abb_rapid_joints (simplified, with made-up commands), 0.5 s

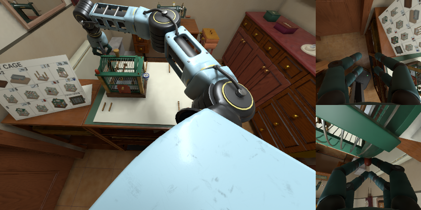R joints 102 31 -103 54 -98 70 137, 709 -299 222, 44 -16 -88, 36 93 1, 12, tips 19 -15 130, 19 13 130, -19 6 131, -19 -5 131. L joints 85 49 -48 100 76 -113 161, 521 260 351, 37 0 -93, 44 -88 18, 27, tips 19 21 131, 19 -22 131, -19 -21 131, -19 21 131. Torso joints 737. Base. Head -50 57. Camera 99 -53 563, 34 -42 -84, -77 -64 0
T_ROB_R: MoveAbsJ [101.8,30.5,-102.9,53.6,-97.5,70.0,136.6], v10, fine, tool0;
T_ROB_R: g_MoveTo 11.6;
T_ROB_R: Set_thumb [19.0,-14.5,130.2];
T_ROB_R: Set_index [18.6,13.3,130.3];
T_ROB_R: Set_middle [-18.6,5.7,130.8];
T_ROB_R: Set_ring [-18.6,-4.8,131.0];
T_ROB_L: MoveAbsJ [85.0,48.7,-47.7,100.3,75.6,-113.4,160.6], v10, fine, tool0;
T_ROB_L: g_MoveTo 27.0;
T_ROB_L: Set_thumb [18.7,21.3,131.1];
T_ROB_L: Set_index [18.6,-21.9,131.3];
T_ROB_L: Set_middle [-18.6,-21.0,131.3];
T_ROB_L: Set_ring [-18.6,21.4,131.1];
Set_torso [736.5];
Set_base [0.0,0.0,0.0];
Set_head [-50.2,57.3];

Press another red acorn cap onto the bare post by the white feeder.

T_ROB_R: MoveAbsJ [100.8,30.6,-103.3,53.9,-98.2,68.4,137.3], v20, fine, tool0;
T_ROB_R: g_MoveTo 0.0;
T_ROB_R: Set_thumb [19.0,15.0,112.2];
T_ROB_R: Set_index [18.6,-28.8,96.3];
T_ROB_R: Set_middle [-18.6,-36.3,92.7];
T_ROB_R: Set_ring [-18.6,37.0,92.1];
T_ROB_L: MoveAbsJ [85.1,48.3,-48.0,99.6,75.4,-113.3,160.3], v10, fine, tool0;
T_ROB_L: Set_index [18.6,-22.5,131.4];
T_ROB_L: Set_middle [-18.6,-21.2,131.3];
T_ROB_L: Set_ring [-18.6,21.1,131.1];
Set_head [-50.1,57.3];
